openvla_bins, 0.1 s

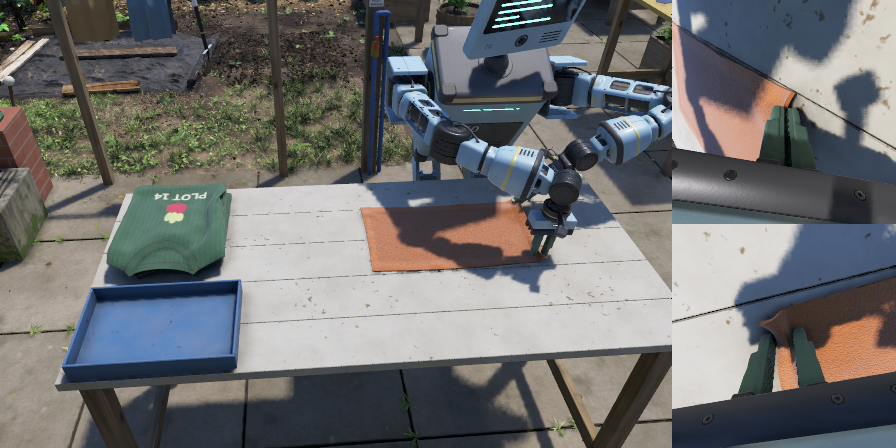R 548 72 1484, -8 78 62, -99 -1 -12, 20. L 549 -74 1647, -71 59 38, 69 53 49, 3. Base. Camera 1798, 0 -78 -63

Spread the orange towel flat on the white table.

127 128 128 128 128 128 41 128 128 128 128 128 128 1 128 128 128
